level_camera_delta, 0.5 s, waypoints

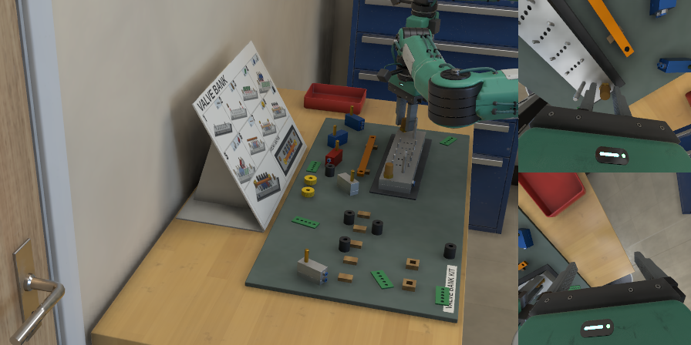R 450 685 2039, 0 100 0, 57 0 82, 110. L 382 773 1790, 0 100 -1, -42 1 91, 31. Base. Camera 837, 1 46 89, 100 -2 0

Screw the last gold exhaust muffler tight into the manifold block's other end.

R500500500500500500500 L500500501500373502500 B500500500
